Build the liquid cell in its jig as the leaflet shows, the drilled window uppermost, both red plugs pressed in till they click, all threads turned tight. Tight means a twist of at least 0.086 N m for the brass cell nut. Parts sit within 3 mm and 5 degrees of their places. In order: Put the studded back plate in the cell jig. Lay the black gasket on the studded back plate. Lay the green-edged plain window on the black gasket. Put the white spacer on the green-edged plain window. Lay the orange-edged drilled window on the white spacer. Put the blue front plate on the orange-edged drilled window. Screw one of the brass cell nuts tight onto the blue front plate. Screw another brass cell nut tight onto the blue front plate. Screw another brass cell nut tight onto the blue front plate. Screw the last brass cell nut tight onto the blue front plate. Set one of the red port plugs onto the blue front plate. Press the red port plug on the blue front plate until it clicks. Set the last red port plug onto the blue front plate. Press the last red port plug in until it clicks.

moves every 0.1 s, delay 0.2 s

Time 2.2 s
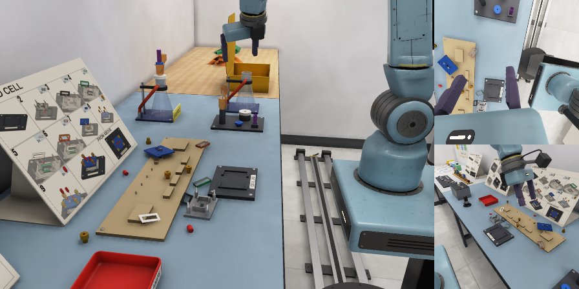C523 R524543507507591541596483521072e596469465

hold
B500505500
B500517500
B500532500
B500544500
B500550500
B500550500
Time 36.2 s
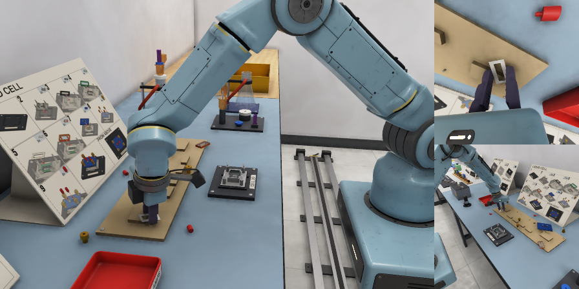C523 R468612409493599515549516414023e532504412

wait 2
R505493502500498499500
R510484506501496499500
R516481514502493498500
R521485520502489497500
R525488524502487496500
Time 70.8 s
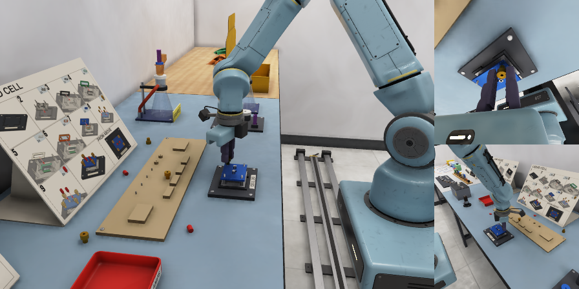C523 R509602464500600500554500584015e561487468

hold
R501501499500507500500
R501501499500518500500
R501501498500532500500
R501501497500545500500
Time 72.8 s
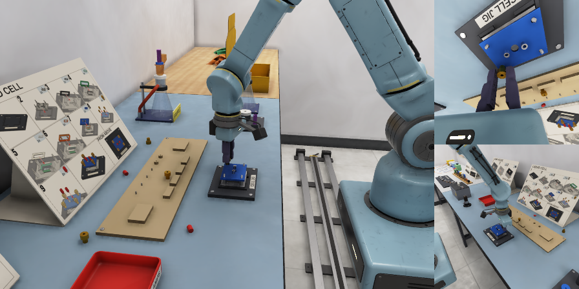C523 R507602461501600499450499414015e552485440

R498501504500556500500e490507478
R499501505500558500500e489508477
R500501505501557500500e490508479
R501501504500557500500
R502501504500556500500
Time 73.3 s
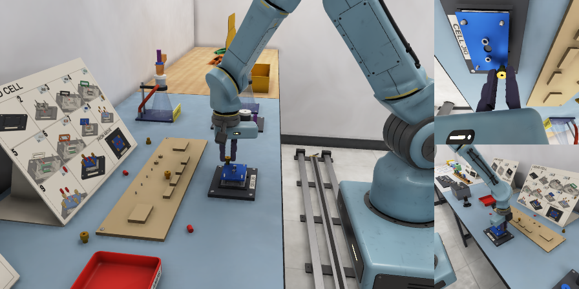C523 R506602462500600499400500491015e547487429

R502501504500556500500
R503501503500557500500
R503501502500557500500
R504501501500557499500
R504501500500557499500
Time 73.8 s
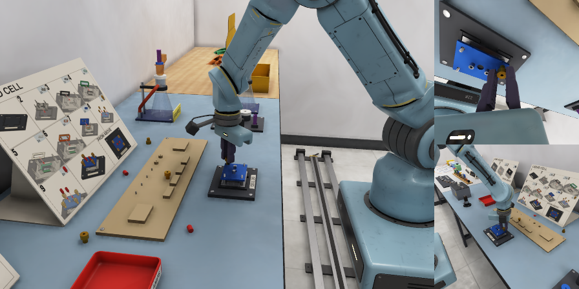C523 R507602464500600500452500588015e543492418

R504501500501557500500
R503501499501557500500
R503501498500557500500
R502501498500551500500
R501501498501539500500
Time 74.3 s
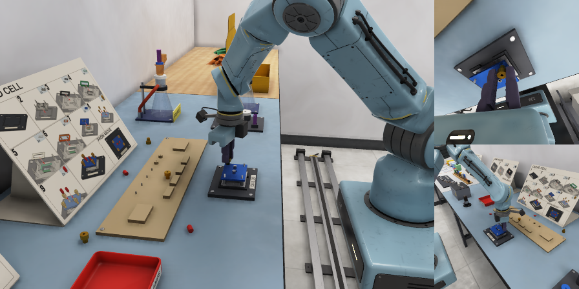C523 R509602464501600501545499590015e536502404

R500501498501525500500
R500501499500510500500
hold
hold
R499501499500499500510
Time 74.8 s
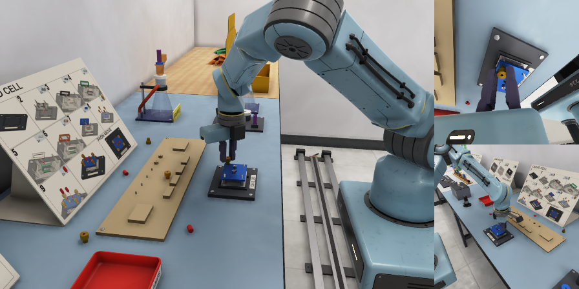C523 R510602464501600501588499547015e532510396

R499501499500499500505
hold
hold
R500500500500493500500
R500500501500481500500
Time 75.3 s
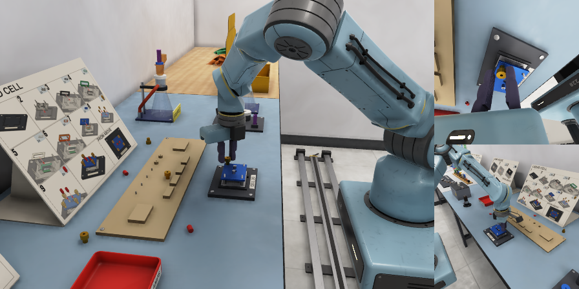C523 R510602464501600501588498547020e532510395

R500500503500467500500
R498500504500454500500
R497499503500446500500
R496499502500445500500
R496500501500444500500
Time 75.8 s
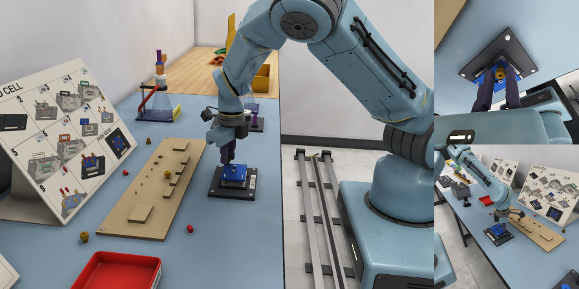C523 R509603465501600501557499582020e535504402

R495500500500443500500
R495500499500444500500
R496500498500445499500
R497500497500444499500
R497499497500444500500
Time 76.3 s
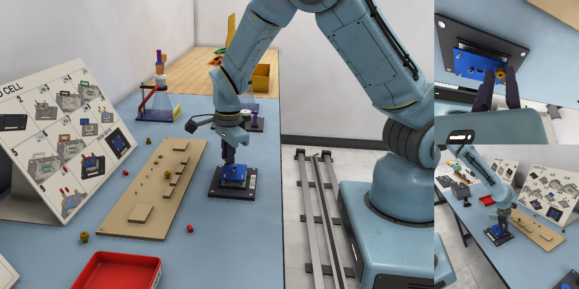C523 R507603465500600501448500586020e541494416

R498500496499445500500
R499500496499445500500
R500500496500445500500
R501500495500444500500
R501500495500445500500
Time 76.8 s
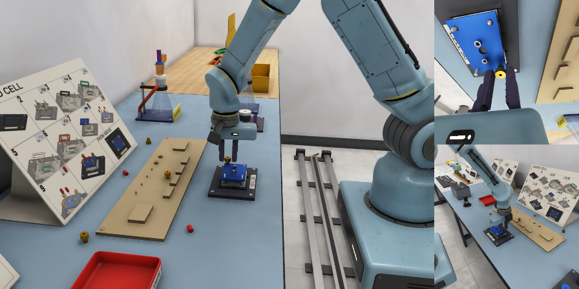C523 R506602463500600499400500496020e546488428

R502500497500444500500
R503500497500445500500
R504500497500444500500
R504500498500445500500
R505500499500444500500
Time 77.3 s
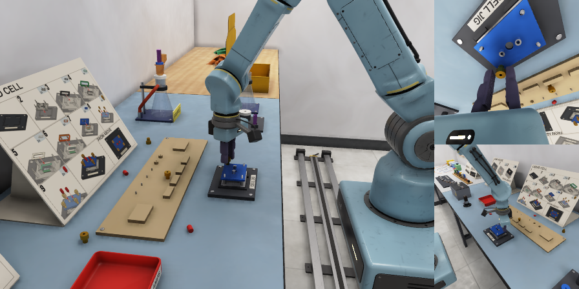C523 R507602460501600498454499411020e551485438

R505500500500443500500
R505500501500444500500
R504500502500445500500
R503500503500444500500
R503500504500444500500
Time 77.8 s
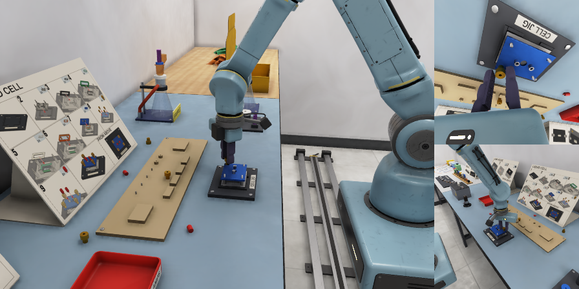C523 R509602460502600499555498416020e555484448

R502500504500444500500
R501500505499444500500
R500500505499445500500
R500500505500444500500
R499500504500445500500
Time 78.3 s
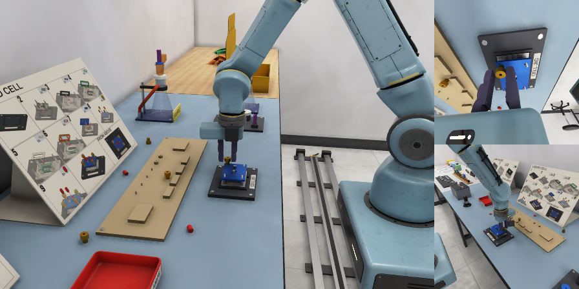C523 R510602462501600499600499507020e559485458

R498500503499451500500
R497500502499461500500
R497500500500475500490
R499501499500490500500
hold
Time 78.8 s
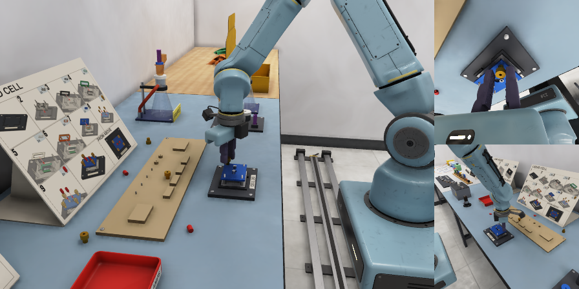C523 R509602464500600499559500581020e561487468

hold
hold
hold
R500500500500500500490
hold
hold
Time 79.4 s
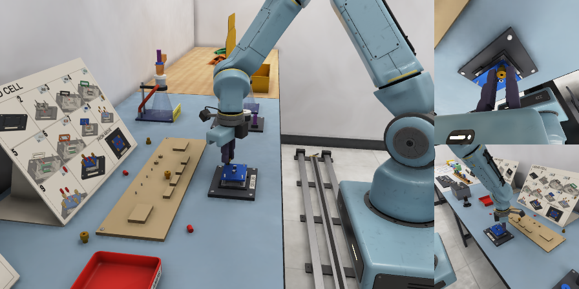C523 R509602464500600499555500584015e561487468

hold
R501501500500507500500
R501501499500518500500
R501501498500532500500
R501501497500546500500
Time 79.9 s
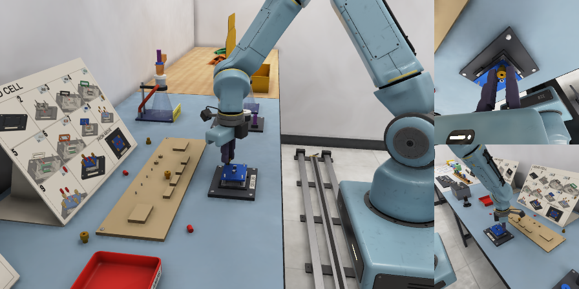C523 R509602464500600499561500579015e561487468

R501501496500554500500
R500501496500555500500
R500501496500557500500
R499501497500557500500e491498478
R498501497500556500500
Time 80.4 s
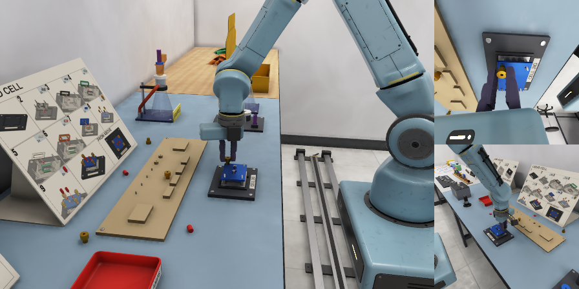C523 R510602462501600499600499501015e559485460

R497501497500557499500
R497501498500557499500
R496501499500557500500
R496501500500558500500
R496501500500556499500
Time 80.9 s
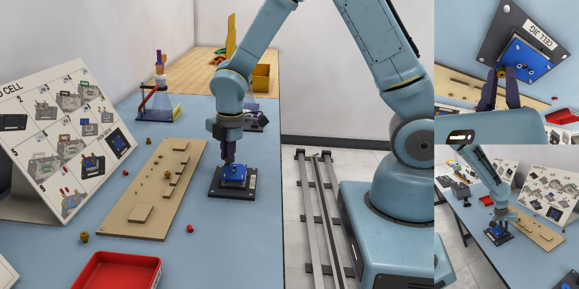C523 R509602461501600499550498414015e555484449

R496501501500556499500
R497501501500557500500
R497501502500557500500
R497501503500557500500
R498501503500556500500
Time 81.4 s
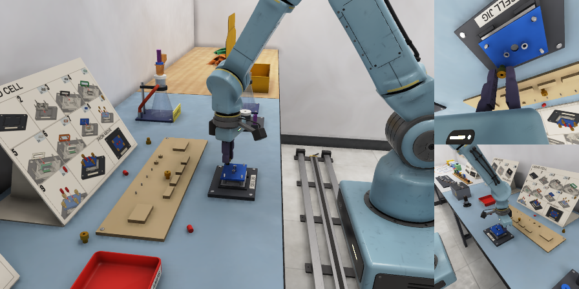C523 R507602461501600499449499414015e552485440

R499501503500556500500
R500501503500556500500e490507478
R500501504500556500500
R501501503500555500500
R501501503500556500500
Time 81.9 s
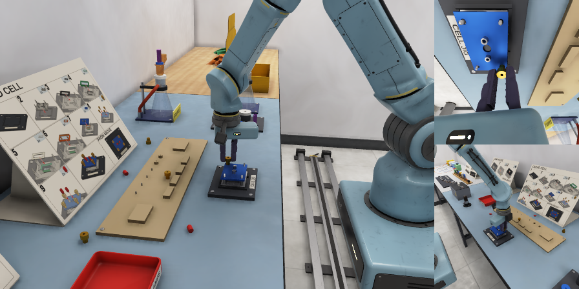C523 R506602463500600499400500503015e547487430

R502501503500557500500
R503501502500556500500
R503501501500556500500
R503501501500556500500
R503501500500555500500
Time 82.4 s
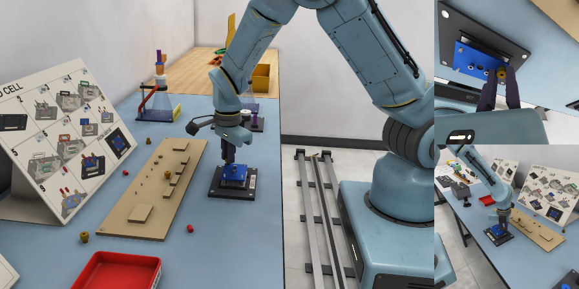C523 R507602464500600500454500589015e542492418

R503501499500556500500
R503501499500557500500
R503501498501556500500
R502501498501549500500
R501501498500538500500
